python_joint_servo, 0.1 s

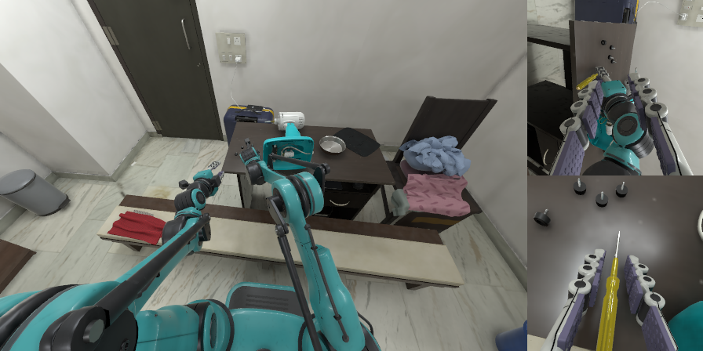R joints -27 56 127 -19 50 -152, 789 138 23, 68 7 -73, 10 -100 0, 26. L joints 12 -2 141 24 29 80, 545 239 193, 89 -1 -45, 43 30 85, 34. Torso joints 13. Camera 51 9 766, 64 6 -77, 9 -100 0
right.servo_j([-0.473, 0.978, 2.215, -0.333, 0.879, -2.647])
right.gripper.move(0.026)
left.servo_j([0.217, -0.042, 2.461, 0.426, 0.512, 1.402])
left.gripper.move(0.034)
torso.move(0.013)

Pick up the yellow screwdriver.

right.servo_j([-0.473, 0.979, 2.214, -0.332, 0.881, -2.648])
